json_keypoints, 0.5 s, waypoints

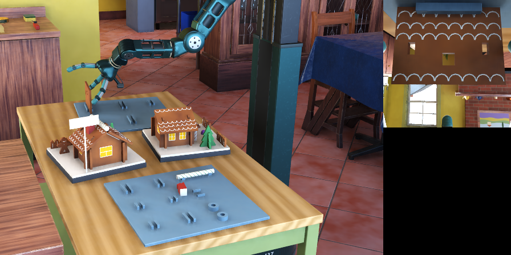R 696 -112 101, 81 -7 -58, 36 84 40, 148, tips 0 -92 148, 80 46 148, -80 46 148. Base. Camera 1156 2061 783, -37 -86 -36, -92 39 2
{"arm": {"points": [598.6, -103.6, 170.7, 666.0, -182.8, 67.6, 726.6, -41.7, 135.4], "thumb": [0.0, -92.1, 147.9], "index": [79.6, 46.0, 148.0], "middle": [-79.5, 45.9, 148.1]}, "base": [0.0, 0.0, 0.000]}

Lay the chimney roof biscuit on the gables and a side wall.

{"arm": {"points": [604.7, -103.1, 166.5, 672.1, -182.5, 63.6, 732.7, -41.3, 131.2], "thumb": [0.0, -91.8, 147.5], "index": [80.1, 46.1, 147.8], "middle": [-79.9, 46.0, 147.9]}}
